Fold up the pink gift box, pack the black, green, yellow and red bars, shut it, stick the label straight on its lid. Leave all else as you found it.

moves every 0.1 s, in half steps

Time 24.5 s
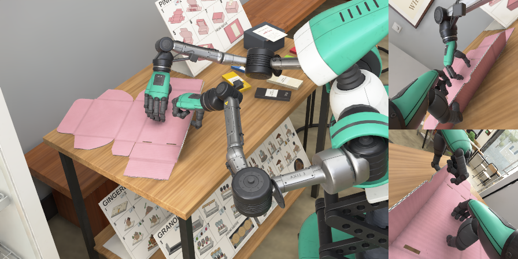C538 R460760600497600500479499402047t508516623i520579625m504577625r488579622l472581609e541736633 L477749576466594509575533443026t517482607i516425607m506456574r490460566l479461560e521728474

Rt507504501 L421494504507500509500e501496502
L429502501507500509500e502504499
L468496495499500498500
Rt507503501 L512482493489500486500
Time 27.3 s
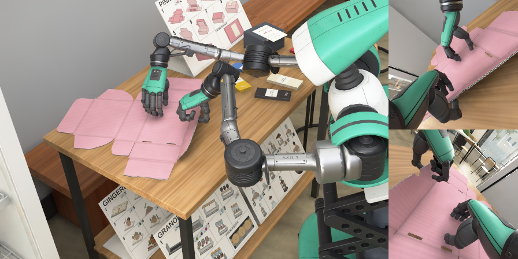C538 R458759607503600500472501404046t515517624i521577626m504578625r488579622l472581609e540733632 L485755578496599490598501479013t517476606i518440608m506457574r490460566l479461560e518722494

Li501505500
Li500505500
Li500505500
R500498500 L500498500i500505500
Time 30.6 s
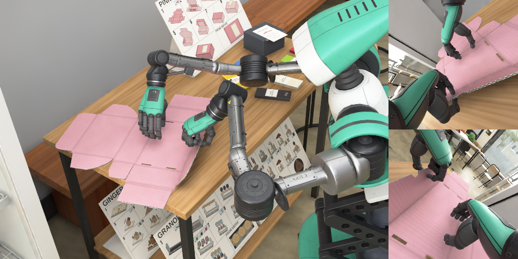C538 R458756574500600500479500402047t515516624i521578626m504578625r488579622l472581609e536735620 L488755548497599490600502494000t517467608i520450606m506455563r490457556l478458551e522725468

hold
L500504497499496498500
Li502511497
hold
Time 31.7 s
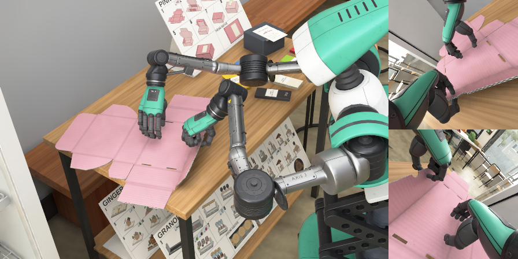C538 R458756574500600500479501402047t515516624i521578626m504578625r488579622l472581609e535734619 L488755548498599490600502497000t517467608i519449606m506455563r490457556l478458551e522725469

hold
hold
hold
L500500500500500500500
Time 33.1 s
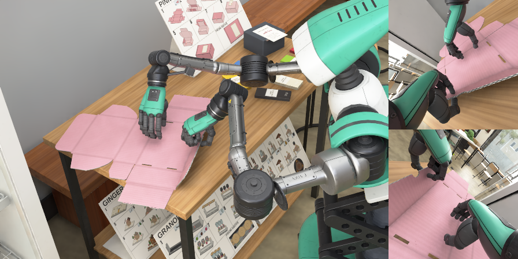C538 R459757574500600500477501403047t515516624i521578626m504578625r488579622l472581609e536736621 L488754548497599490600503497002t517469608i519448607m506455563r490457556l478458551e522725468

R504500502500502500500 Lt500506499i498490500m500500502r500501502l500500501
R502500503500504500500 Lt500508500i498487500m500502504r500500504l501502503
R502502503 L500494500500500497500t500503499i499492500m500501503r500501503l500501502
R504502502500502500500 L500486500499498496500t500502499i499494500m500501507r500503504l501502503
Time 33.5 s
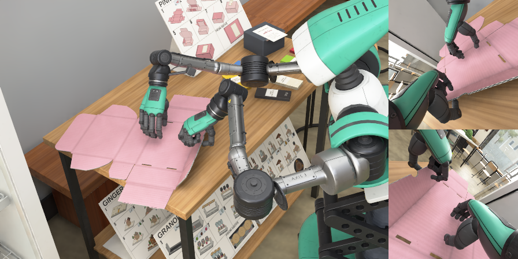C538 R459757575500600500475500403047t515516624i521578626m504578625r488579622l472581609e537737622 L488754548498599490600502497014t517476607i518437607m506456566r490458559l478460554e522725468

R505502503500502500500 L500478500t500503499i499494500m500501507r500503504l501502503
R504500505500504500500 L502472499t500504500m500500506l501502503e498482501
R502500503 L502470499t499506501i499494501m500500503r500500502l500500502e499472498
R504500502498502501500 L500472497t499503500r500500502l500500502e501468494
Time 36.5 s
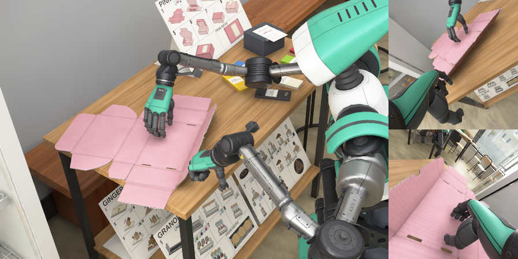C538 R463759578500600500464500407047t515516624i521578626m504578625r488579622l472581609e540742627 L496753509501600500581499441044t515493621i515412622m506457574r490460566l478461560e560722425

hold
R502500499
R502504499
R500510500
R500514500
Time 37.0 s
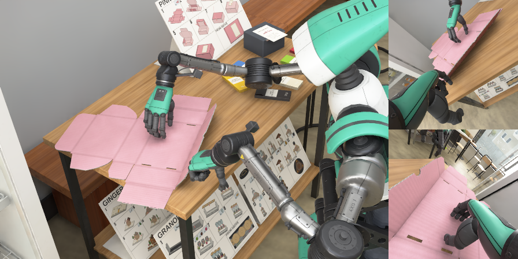C538 R463760578500600500464500407047t515516624i521578626m504578625r488579622l472581609e541742627 L496752509501600500581499441044t515493621i515412622m506457574r490460566l478461560e560722425

R500514500
R501520502i500501500
R500526503
R500532503
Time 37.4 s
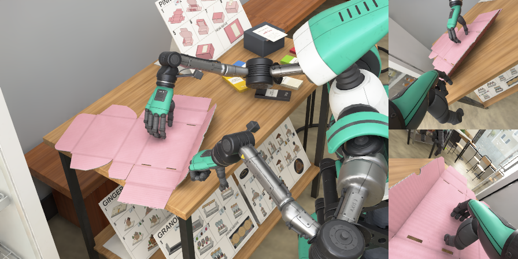C538 R463760578499600500464499407047t514516624i521577625m504578625r488579622l472581609e541743628 L496752509501600500581499441044t515493621i515412622m506457574r490460566l478461560e560722425

R498536501i501501500
Rt501499501i501502500
hold
R500536503t502500501
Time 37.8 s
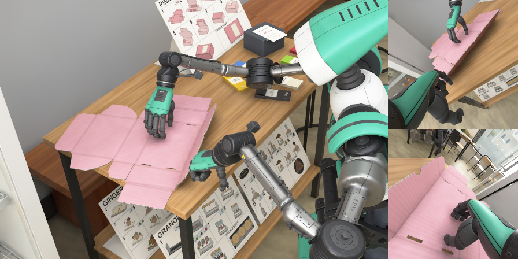C538 R463760578499600500464500407047t514515624i521577625m504578625r488579622l472581609e541743627 L497752509501600500581499441044t515493621i515412622m506457574r490460566l478461560e560722425

Rm500501501
hold
R499536496i501503501 L498500494 B500500498
R498536484499498498500 L500500487500498500500 B501500494
R497536474499494498500t502500501m499502501 L504500479500494500500 B501499489
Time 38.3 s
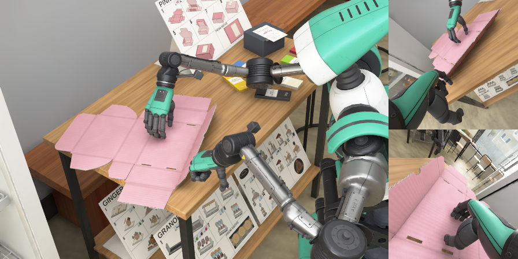C538 R463760577499600500464500407047t514515624i521577625m504577625r488579622l472581609e541743627 L497752509501600500580499441044t515493621i515412622m506457574r490460566l478461560e561722425

R495536465500492497500 L506500472500494500500 B502499485
R495536458499492496500i501504501 L509500467499494498500 B502499483
R495536453498492497500t502500501 L511502463499492498500 B503499481
R494538451499492498500i501504501 L510502461500492500500 B502499480
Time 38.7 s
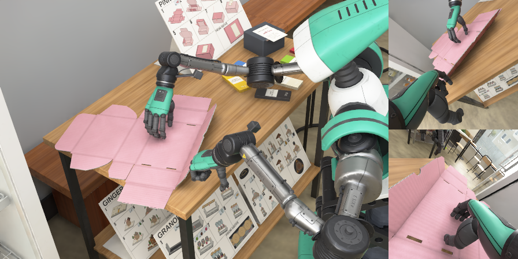C538 R463760578499600500465500406047t514515624i521577625m504578625r488579622l472581609e541741626 L497752509501600500581499441044t515493621i515412622m506457574r490460566l478461560e562719425

R494538454500492497500t503500501 L510500464500492500500 B502500480
R495538458500494497500 L508502465499492498500 B502500482
R497538464499494498500i501504500m500502500 L505502471 B502499485
R498538476 L502502480500496500500 B502499490
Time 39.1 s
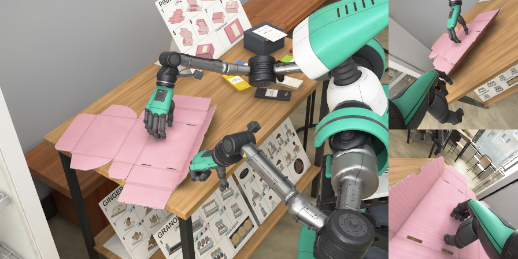C538 R463760578499600500464500407047t514516625i521577626m503579625r488579622l472581609e543740626 L497752509501600500580499441044t515493621i515412622m506457574r490460566l478461560e564716426

R498538488i501505500m501501500 L500500490 B501500494
R498540497 L498502497
R497542500t503498500 L496502498500500497500
L496502501
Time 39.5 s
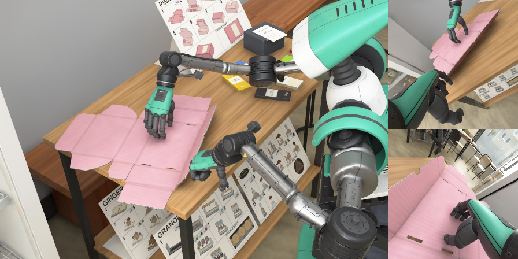C538 R463760578499600501464500407048t514516625i522578625m504579625r488579622l472581609e543739625 L497752509501600500581499441044t515493621i515412622m506457574r490460566l478461560e565715426

R498542501498498497500t504499500
R500544503i500504501m500500501
hold
hold
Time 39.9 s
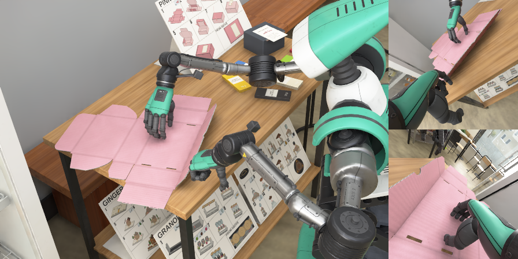C538 R462760578498600500465499406048t515515624i522578625m504579625r488579622l472581609e543739625 L497752509501600500581499441044t515493621i515412622m506457574r490460566l478461560e564715426

Ri499504501 L470506514500496500500t500500499i500501499
L446508522500492503500t500499497i500502497
R498544501 L443508528503488507500t500496499i500504500
L450508527508482514500t501492499i501504500m500500498r500499498l500500498
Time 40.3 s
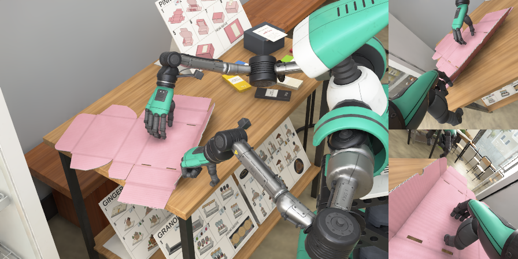C538 R463760577498600499465499406048t514515624i521578626m504579626r488579622l472581609e543739625 L489751512497600502584504445038t515492619i515420619m506457574r490460566l478461560e557718429

Rm501500500 L453512527509478518500t501489498i501506499m500500497r500500497l501500497
R498546501t505500501 L457506529510478522500t501490498i501507498m500500497
Ri500505500 L468500531512478524500t501487497i501510497m500500497r500500497l501499497
Rt505500501 L478500530510478525500t501493499i501504499m500500497r500500497
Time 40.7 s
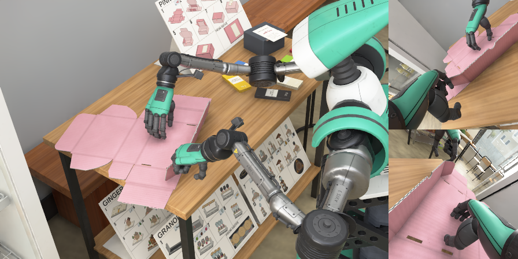C538 R463760577498600499465499406048t514515624i521578626m505578626r488579622l472581609e543739625 L481752518481598508589521461020t516478617i516429618m506457570r491460562l479460556e553721431

Ri501505500m499500500 L484504531510478525500t501492498i501506498m500500497l500500498
Rt506500501 L486504534510478525500t500494497i501505494r499500498l500500498
Rt506501501i501506500 L491504540506476521500t501499497i500500495m500500501r499500500l501500500
L495502545502474516500t498495496i502508495m500500504r500500503l500500503
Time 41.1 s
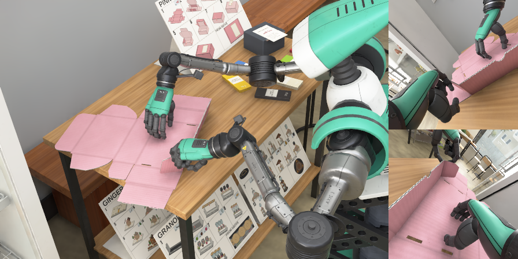C538 R463760577498600500465500406048t514515624i521578625m504578625r488579622l472581609e543739625 L478752525462592510589539478008t517470613i517436612m506457568r490460560l479460554e546726435

L493502546502482509500t500495494i501505496m500500506r500500504
Ri500505501 L492502542t501495494m500500505e454520539
L492506535499504496500t502504497i500495497m500500502r500500502l500500502e470506527
Rt507501501i500505501 L495506535497512493500t505502497i500496498m500500501r500500502
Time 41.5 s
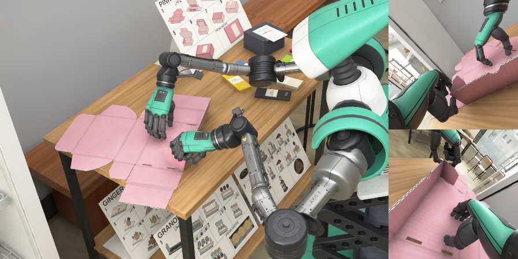C538 R463760577499600501465500406049t514513624i522577625m504577625r488579622l472581609e543739625 L477751532458590507589543485005t512468608i518440608m507457574r490460564l479460557e536731442

Rt507503501 L499510537497514490500t506507498i499491498r500500502l500500502
L502510537497514487500t508504499i499494499
R495546504t508507500i499508501 L502510534498512488500t509509501i499492499r500500501l500501501
Rt508508500i499509501m500502500 L502510529498510491500t509504501i500497500
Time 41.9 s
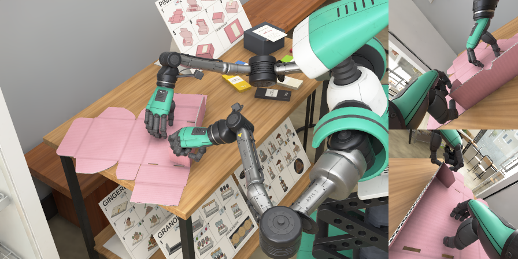C538 R463760578499600501465500406051t514511625i522575625m504577625r488579622l472581609e543739625 L478752538465593509590536477015t511474605i517430606m507457574r490460566l478461559e534731445

Rt508509500i499510501 L503512523497506493500t507497501i500503500l501500500
Rt508510500i499511501 L505514522t507489499i501511498m500500497r500500497l501499498
Ri499512501m500502501 L505514522499502496500t509483496i503516495l501500497
Rt508511500 L505512522t511481494i503516493m500500497r500500497l500500497
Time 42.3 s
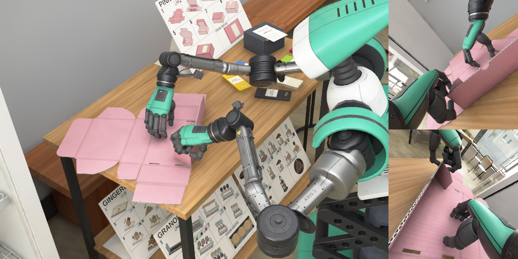C538 R463760578499600501466500406051t514511625i522575625m504579625r488579622l472581609e543739625 L480752539468594509591533474009t506472604i518438605m507457572r490460564l479460558e532732446

Rt508512499i498513501 L506510523499500496500i502511495m500500497r500500497l500500498
Rt508513499 L505510522499500496500t512482494i501508497m500500497r500500497l501500498
Rt507513499i499514501 L503510520t511483494i501508498m500500497r500500497l501499498
Rt507513499 L502510522499502496500t511482493i502509497m500500497r500500497l500499498
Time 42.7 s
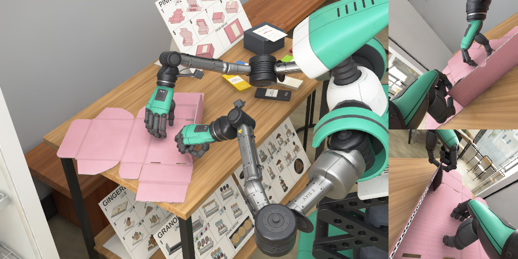C538 R463760578499600500465500406050t516512625i520576625m504578625r488579622l472581609e543739626 L481753541469595509591532475000t508464603i520447602m507456568r490460560l479460555e531732447

Rt506514499 L501510520t510484493i501508498m500500497l500500498
Ri500514500 L496506514500502500500t507490497i500504499l500500499
R498546497500502497500t504511499i501514500 L493498511501502507500t502498499i499502499m500500501r500500501
Rt503509499i501515500m500501500 L491490507501502514500t500500499i499501499m500500502l500500501
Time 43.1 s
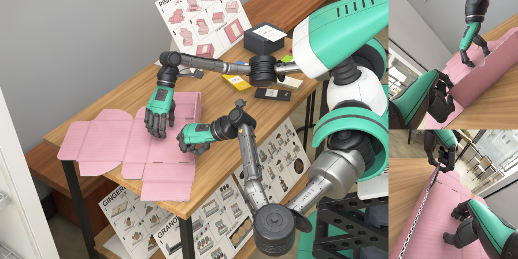C538 R463760578499600500465499406045t519518624i520578625m504578625r488579622l472581609e543740626 L482753542469595510591532474000t509461604i521449603m507456565r490460559l479460553e531733448

Rt502507499 L487484506502502516500t501500499i500499499
Rt500505500i501512500 L486480501504504515500t502497499i500501499
R496546498t499503500 L485482494503504510500t502502501i499496501m500500502r500500502l501500501
Rt498502500i501510500 L484480490501508507500t504504502i498494503m500500504r500500503l501501502
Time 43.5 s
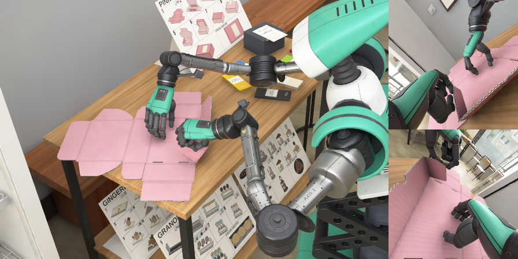C538 R463760578499600499465499406046t519521624i521584625m504580625r488579622l472581609e543740626 L480748543458590513586544473000t510461603i520448603m507456568r491460560l479460554e533732446

Rt498501501i501506500m500499501 L480468488498516497500t504509503i498489503r500500502l501501502
Rt497500501i501505500 L476462486494524489500t504505502i499495503r500500502l500501502
Rt496500501i501504501 L463470486490530488500t503508502i499492502m500500502r500500502l500500502
Rt495500501i501500501 L450486489487530490500t503505501i499496502m500500502l500500502e502478496
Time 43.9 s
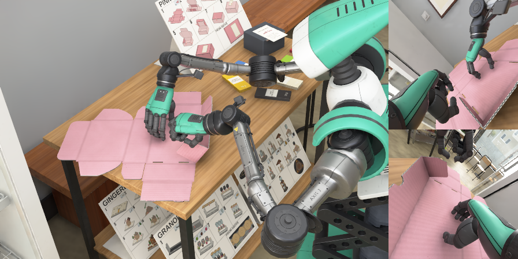C538 R463760578499600500464500407048t519518624i521586626m504577625r488579622l472581609e543739625 L476740540464592516582539458007t515469606i518438607m507456572r491460563l479461557e536727442

Rt495500501i501499501 L441496491485530491500t501509501i498491501m500500502r500500502l500500502
Rt494500501i501498500 L438500490485530494500t501502499i499497500m500500502l500500502
Rt493499500i501497499m500502500 L438502490485532494500t500505500i499494500
Ri501496499 L438504490485532494500t500502500i499497500r499499501
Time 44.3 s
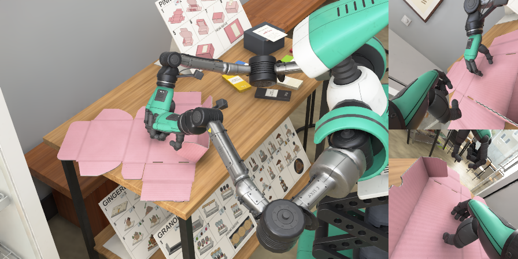C538 R463760577499600500464500407048t518517625i521584626m504577625r488579622l472581609e543739625 L465739537472595513572529437017t517476606i517431608m507456574r491460565l479461559e533725444

Rt492499500i501495500m500503500 L438504490485530494500t500503500i500496500
Ri500495500 L438504490485530494500t500502500
Rt491500500i500494500 L440508492485530494500t500502500i500498500
Rt491500500i501493500 L441514493486530496500t500502500i500498500
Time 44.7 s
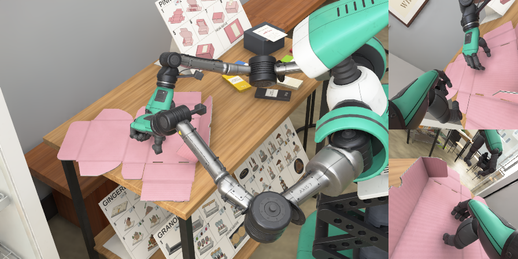C538 R463760577499600500464500407050t518516624i521583625m504578625r488579622l472581609e543739625 L454739535478597509558520421022t517479607i517427608m507456574r490460566l479461560e526725452

Ri501492500m500502501 L435524493490532497500
Rt491500500i501492500 L427532489496534498500t500501500
Rt490500500i501491500 L422544488500534500500
L420554490501534502500t499501500i499499500
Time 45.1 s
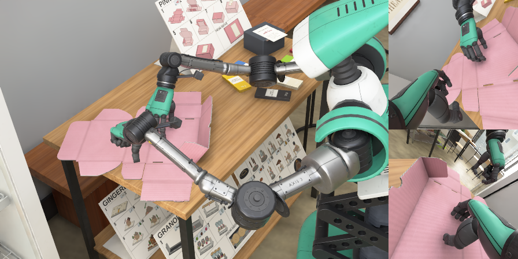C538 R463760577499600500464500407049t517516624i521581625m504578625r488579622l472581609e543739625 L439744533482598510535515407024t517481607i517426608m507456574r490460566l479461560e519727463

Ri500491500 L427558489501532502500
Rt489500500 L437562492501528502500t500501500
L457570494501516502500
L478572497500506500500
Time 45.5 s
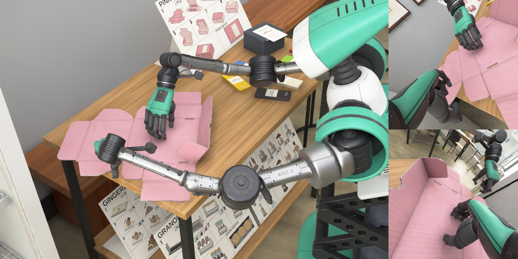C538 R463760577499600500464499407049t516515625i521579626m504579625r488579622l472581609e543739625 L428754531484598515516517403026t516481607i516425608m507456574r490460566l479461560e513728477

Ri500492499 L488550497
Rt489501499 L492522499
Rt488501499
Ri500497500
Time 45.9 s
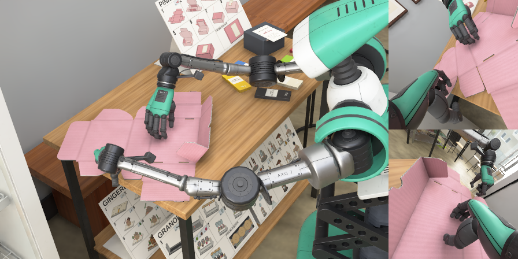C538 R463760577499600500464500407046t516516624i521574625m504580625r488579622l472581609e543739625 L427761531484598515515517403026t516482607i516425608m507456574r490460566l479461560e514730478

Ri500499500m500500501
hold
Ri500501500 L493508503
Rt488500499 L490512503
Ri500502500m501499501 L490514503
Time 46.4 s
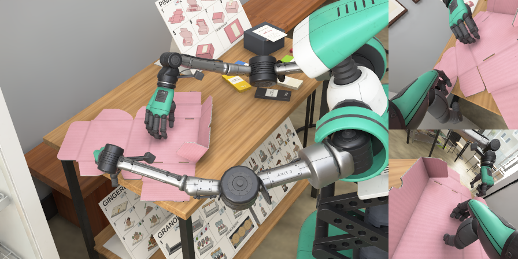C538 R463760577499600500464500407046t516516624i521574625m504580625r488579622l472581609e543740625 L427762531484598515515517403026t516482607i516425608m507456574r490460566l479461560e513730479

Rt487500499i500503500 L490512503
Ri500504501
Ri500504501
Ri500504501m501498501
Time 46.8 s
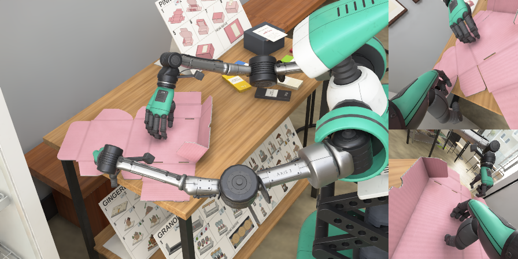C538 R463760577499600500464499407047t511516624i521575625m504580625r488579622l472581609e543740625 L426762531484598515515517403026t516482607i516425608m507456574r490460566l479461560e513730480

Ri500505501 L497506500500498500500
Rt493499500 L514500499500490500500e516508449
Rt496499501i499506501m500497501 L536492497500480500500
Rt498499501 L552498494500476497500
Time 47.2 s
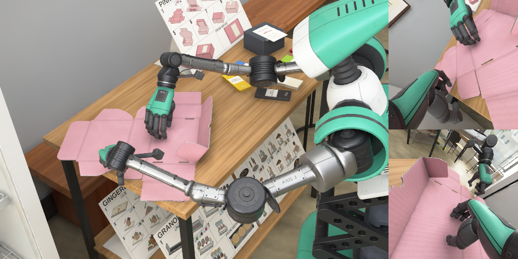C538 R463760577498600500464499407047t508516624i521576626m504580626r488579622l472581609e543740625 L432760530481597513525517405026t516482607i516425608m507456574r490460566l479461560e517731470

Rt499498500i499507500 L553512496500476497500
Rt500498500m500496500 L536516500502482499500
Rt502498500
Rt503498501i500505500 L497506502
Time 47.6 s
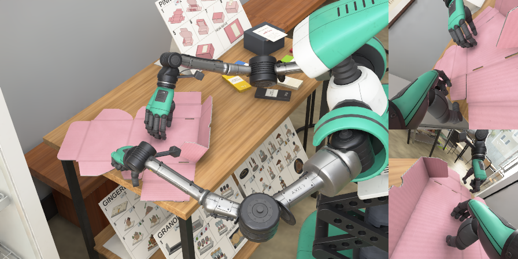C538 R463760577498600500465499406048t509515624i521579625m504579625r488579622l472581609e543740625 L439762529480597512535518408026t516482607i516425608m507456574r490460566l479461560e523733458

Rt504499501 L495506504
R496546508t505499501
Rt506499501 L494506502499500498500
Rt507499501 L494510502
Rt508499501i500502500m499496500 L494514502
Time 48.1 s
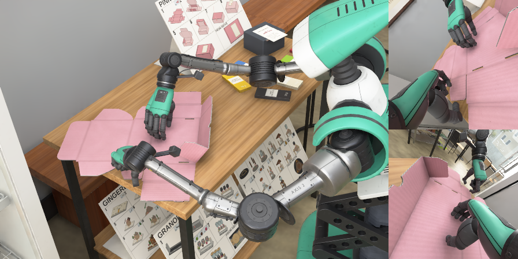C538 R463760577498600500465499406049t510516624i521580625m505579625r488579622l472581609e543739625 L439762530481598511535517408026t516482607i516425608m507456574r490460566l479461560e523733458

Rt509499501 L496518501
Rt510499501i500501501 L496518501
Rt511498501 L496518501
Rt512498501i500500501 L496518501
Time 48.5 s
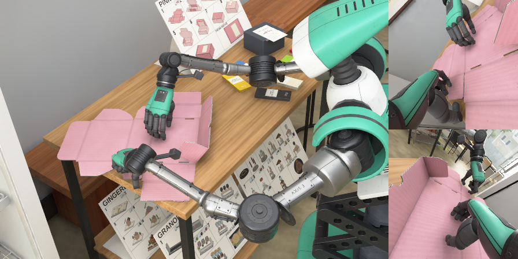C538 R463760577498600500465499406047t511516624i522581626m504576625r488579622l472581609e543739625 L439764530481597511535518408026t516482606i516425608m507456574r490460566l479461560e524734458

Rt512498501 L496504501
Rt513498501i499499500m500501500
Rt514498501i499498500m500503500
Rt514498501
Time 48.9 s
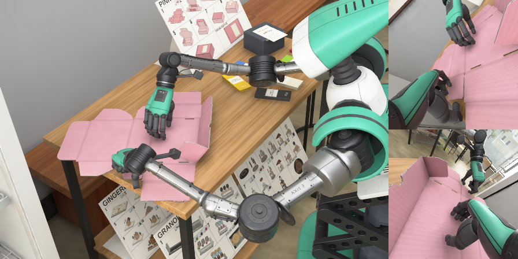C538 R462760577498600500466499406047t511516624i522581626m504576625r488579622l472581609e543739625 L439764530481598511535517408026t516482607i516425608m507456574r490460566l479461560e523734458

Rt515498501i498497500m500503500
hold
Ri498496500 L495506504
L495506507
Rt516498501i498496500m501501500 L497506510
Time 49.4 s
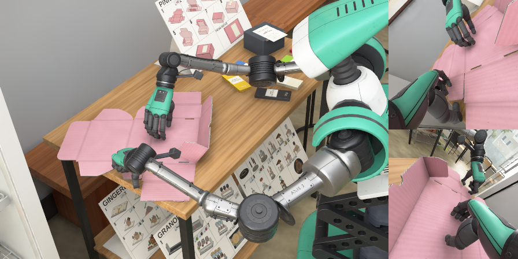C538 R462760577498600500466499406049t511516624i522580625m504579625r488579622l472581609e543739625 L439764530481598511535517408026t516482607i516425608m507456574r490460566l479461560e523734458

Rm501500500 L496506511
Ri498495500 L497506512499502498500
Rm500499500 L497506512
Rt516499501 L497506512500500500500
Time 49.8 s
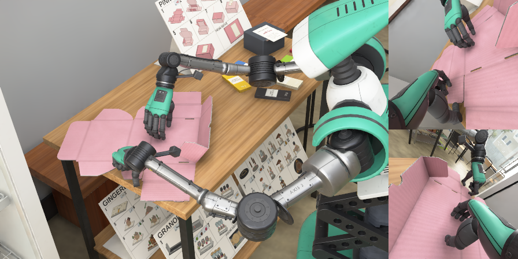C538 R462760577498600500466499406049t512515624i521579625m505578625r488579622l472581609e542739625 L439764532481598511534517408027t516483607i516425608m507456574r490460566l479461560e523734459

Rt517499501i499496500 L496504501
Rt517500501 L496506498t501498499
Rt518500501
hold
Ri500496500
Rt518500500
